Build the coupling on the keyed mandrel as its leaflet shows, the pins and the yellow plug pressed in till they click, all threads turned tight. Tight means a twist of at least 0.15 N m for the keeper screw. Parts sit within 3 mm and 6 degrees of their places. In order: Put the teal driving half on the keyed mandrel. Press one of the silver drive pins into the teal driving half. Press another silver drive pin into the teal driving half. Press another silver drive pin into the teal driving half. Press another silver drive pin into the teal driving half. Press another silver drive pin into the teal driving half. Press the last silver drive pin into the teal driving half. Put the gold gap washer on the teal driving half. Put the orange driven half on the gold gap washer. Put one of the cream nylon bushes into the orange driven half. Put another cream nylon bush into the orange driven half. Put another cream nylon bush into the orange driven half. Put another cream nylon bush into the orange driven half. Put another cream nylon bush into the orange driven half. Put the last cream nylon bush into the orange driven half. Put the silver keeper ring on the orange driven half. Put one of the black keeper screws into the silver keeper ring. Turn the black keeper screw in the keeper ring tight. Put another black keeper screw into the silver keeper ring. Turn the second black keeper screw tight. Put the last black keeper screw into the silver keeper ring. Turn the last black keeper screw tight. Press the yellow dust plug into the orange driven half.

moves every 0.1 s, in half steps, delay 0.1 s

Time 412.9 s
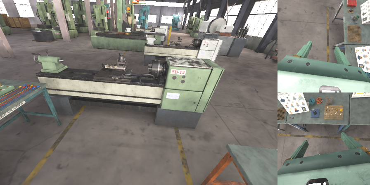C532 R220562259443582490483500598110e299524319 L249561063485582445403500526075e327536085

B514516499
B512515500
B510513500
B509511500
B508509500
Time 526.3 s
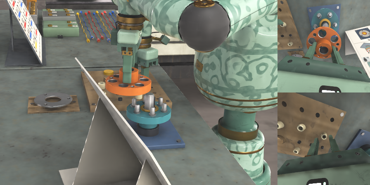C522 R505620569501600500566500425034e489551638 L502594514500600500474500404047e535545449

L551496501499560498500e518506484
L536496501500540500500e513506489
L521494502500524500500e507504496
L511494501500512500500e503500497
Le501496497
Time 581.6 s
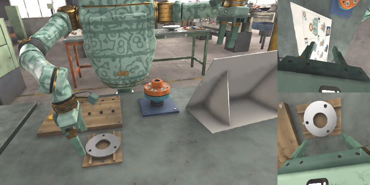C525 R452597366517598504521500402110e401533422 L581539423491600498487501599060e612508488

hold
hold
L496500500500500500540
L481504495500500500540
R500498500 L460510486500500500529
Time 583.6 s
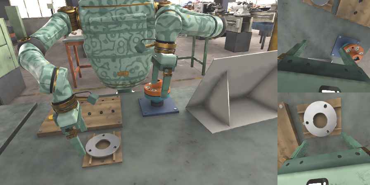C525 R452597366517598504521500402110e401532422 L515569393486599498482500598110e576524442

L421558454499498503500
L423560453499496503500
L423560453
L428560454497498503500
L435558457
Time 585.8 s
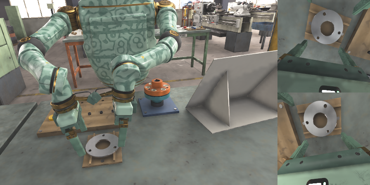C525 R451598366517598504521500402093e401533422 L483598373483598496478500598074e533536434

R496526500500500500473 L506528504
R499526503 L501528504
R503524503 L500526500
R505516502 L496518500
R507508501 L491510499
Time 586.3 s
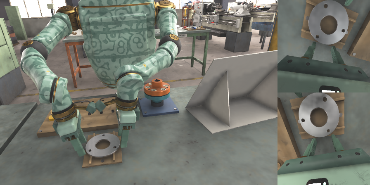C525 R451605366517598504521500402050e403537423 L484606373483598496478500597050e531539435

R510502503 L491504499
R512500504 L489500500
R512500504 L488498498
R517498504 L484498498
R517496506 L484494498
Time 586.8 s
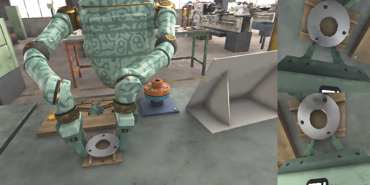C525 R452606366516599503520500402051e404537423 L483607373484599496478500597051e528539435

R518490508 L486488501
R524482516 L491480510
R530474527 L497472519
R539466538 L508466531
R547460548 L516460541
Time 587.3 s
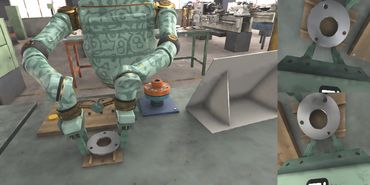C525 R453603367515599502520500402051e402536423 L484604374485599496478500598051e532539435

R556458559502500495500 L525458552500500506500
R561458566 L530458559
R562458568 L532458565
R562458570 L532458565
R562456568 L534458564500502504500
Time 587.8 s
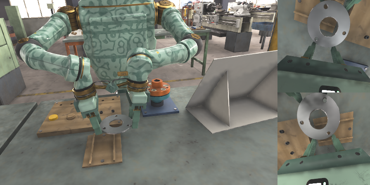C525 R464594381515599502518499402051e398533423 L495594388485599496478501598052e556539438

R562456568502498495500 L534458564
R562458568 L534458564502502506500
R562458568 L534458564
R560456569 L534458564
R560458569 L534460564
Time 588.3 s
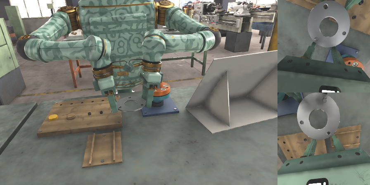C525 R478582399515599502518500402051e403530421 L509583406485599496478501598052e579533447

R560462569501500493500 L537462565
R562466568 L537466565501502504500
R562472568 L537474567
R562480570500498496500 L538482569
R563488572 L540490568
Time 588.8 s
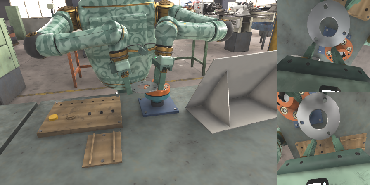C525 R490575414516599502517500401051e410529419 L520576421485599496479500598052e592528456

R561494571 L540496568500502506500
R555498562 L533500560
R547498552 L526500550501502504500
R535498538 L515500537
R525500525500500496500 L507502523
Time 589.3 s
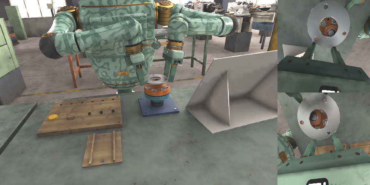C525 R503574431515599502517500401051e425530420 L533575438484599497480500598052e605525475

R516500513 L498500512
R511498506
L491498504
hold
hold
R506502504 L487500505
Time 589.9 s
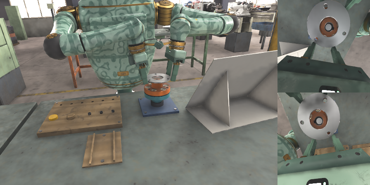C525 R505575433515599503517500401051e426531420 L535575440484599497480500598052e606525476

R504506505 L485504506
R503508503 L484506504
R507508501 L488508503
R509508501 L490508502
R510508503 L491508504
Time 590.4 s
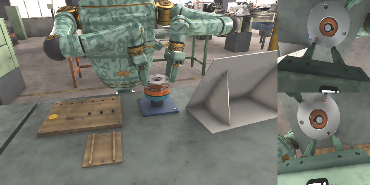C525 R504577434515599503517500401051e425532421 L534577440484599497480500598052e606526476

R508508503 L489510504
R507508501 L488510503
R509508501 L490508502
R509508501 L490508502
R510508503 L491510504
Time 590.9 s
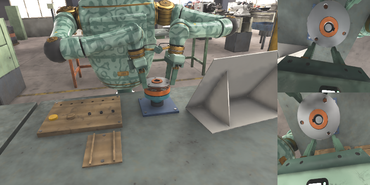C525 R504580434515599503517500401052e425534421 L534580440484599497480500598052e606527477

R507508501 L489510504
R507508501 L488508503
R507508501 L488508503
hold
R500498500500500500500 L500500500500500500500
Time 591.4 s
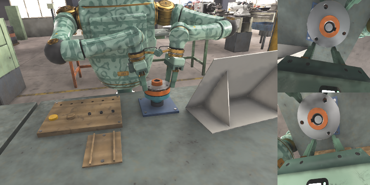C525 R504583434515599503517500401052e425536422 L534583440484599497480500598052e605529477

hold
L498500501
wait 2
R501498502
hold
R501502502 L498502501
R501504502 L499504503
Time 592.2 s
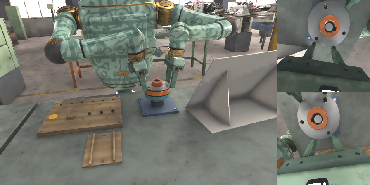C525 R504583434515599503517500401051e425535422 L534583440485599497480500598051e605529477

R501506502 L499506503
hold
hold
R496506500 L503506503
R491504499 L508506503
R487504499 L512506504
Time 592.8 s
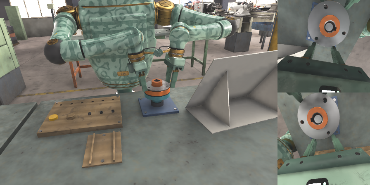C525 R503583433516599503517500401050e424536422 L534583440484599497480500598051e606529477

R488502498 L514504503
R488496498 L514496503
R487490499500498500500 L512488504
R487482499498492501500 L508474503
R488478498498482501500 L507460501
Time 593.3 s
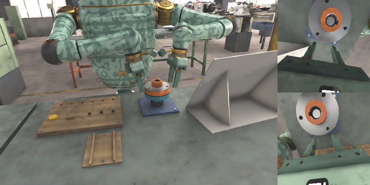C525 R500583433515599503518500402050e421536421 L537583441484599497480500598050e607527481

R483482494494462502500 L517444495
R475488491493442503500 L532434489501502497500
R470496488490428502500 L552436484500504496500
R467508487491420504474 L567442480500504496509
R466516485491418504500 L575442478501504497500
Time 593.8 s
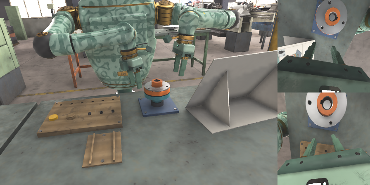C525 R495579431513599503556495417050e417528419 L545568439486599497481500598050e610519484

R466520485493418503500 L577444478500504496500
R464522486493418503500 L577446476502504495500
R464524486493418503500 L577446476502504495500
R464524486493418505500 L575448477500504496500
R464522486495418504500 L570454481500504496500
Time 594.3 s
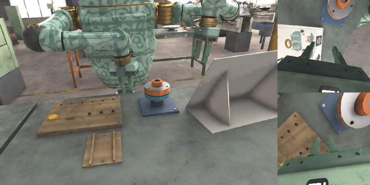C525 R485585427507600504598494480024e411522418 L565553433489599498485500599059e612513491

R464522486495418504500 L552466486500504496500
R464522486495418504500 L530482490
R464524486497418503500 L515492494
R464522486498418505500
R467522487498420505500
